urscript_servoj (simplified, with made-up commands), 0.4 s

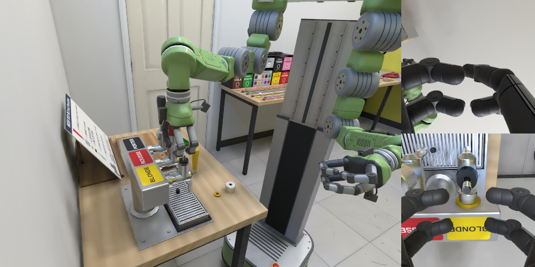R joints -12 41 41 22 132 132 71, 656 -75 272, 0 0 -100, 29 96 0, 35, tips 19 -26 131, 18 25 131, -18 25 131, -18 -25 131. L joints 40 -10 -1 122 93 -80 -151, 522 282 292, 92 -36 -16, 40 85 35, 0, tips 0 0 147, 18 -11 108, -18 -11 108, -18 11 108. Torso joints 833. Base. Camera 1010 352 605, -64 -62 -45, -71 70 4
right: servoj([-0.2105, 0.7092, 0.7226, 0.3926, 2.3024, 2.2957, 1.2380])
right: rq_move(184)
right: set_thumb([0.019, -0.026, 0.131])
right: set_index([0.018, 0.025, 0.131])
right: set_middle([-0.018, 0.025, 0.131])
right: set_ring([-0.018, -0.025, 0.131])
left: servoj([0.6967, -0.1755, -0.0185, 2.1225, 1.6163, -1.3879, -2.6370])
left: rq_move(255)
left: set_thumb([0.000, 0.000, 0.147])
left: set_index([0.018, -0.011, 0.108])
left: set_middle([-0.018, -0.011, 0.108])
left: set_ring([-0.018, 0.011, 0.108])
set_torso([0.833])
set_base([0.000, 0.000, 0.0000])

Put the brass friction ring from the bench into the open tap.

right: servoj([-0.2812, 0.4858, 0.9903, 0.4352, 2.1865, 2.4598, 1.1930])
right: set_middle([-0.018, 0.025, 0.130])
left: servoj([0.6969, -0.1761, -0.0180, 2.1236, 1.6162, -1.3884, -2.6363])
left: set_index([0.018, -0.012, 0.109])
left: set_middle([-0.018, -0.012, 0.108])
left: set_ring([-0.018, 0.011, 0.109])
set_base([0.000, 0.000, -0.0004])
